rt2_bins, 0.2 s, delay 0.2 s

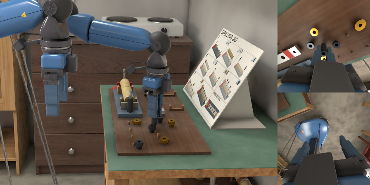R 244 -233 948, 0 0 -100, 0 -100 0, 94. L 484 121 801, 0 0 -100, -50 -86 0, 19. Base. Camera 445 -1202 1295, -1 95 -31, 100 2 4

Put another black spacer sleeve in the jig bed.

0 128 128 128 128 128 128 0 121 151 147 128 127 163 255 128 128 128
